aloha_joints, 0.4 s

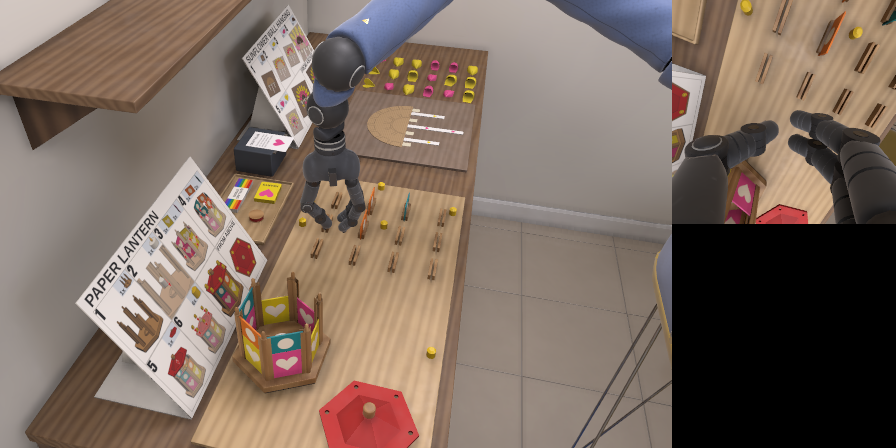R joints 112 29 -121 99 -69 18 -41, 781 -164 956, -6 -1 -100, -94 -32 6, 11, tips 0 -18 176, 15 16 178, -15 16 178. Torso joints 685. Base. Camera 551 764 1742, 18 -75 -64, -97 -25 1
[1.953, 0.506, -2.111, 1.731, -1.213, 0.317, -0.722, 0.07, 0.000, -0.018, 0.176, 0.015, 0.016, 0.178, -0.015, 0.016, 0.178, 0.685, 0.000, 0.000, 0.000]

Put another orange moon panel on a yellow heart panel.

[1.938, 0.686, -2.155, 1.789, -1.218, 0.258, -0.600, 0.07, 0.000, -0.017, 0.176, 0.015, 0.016, 0.178, -0.015, 0.016, 0.178, 0.685, 0.000, 0.000, 0.000]
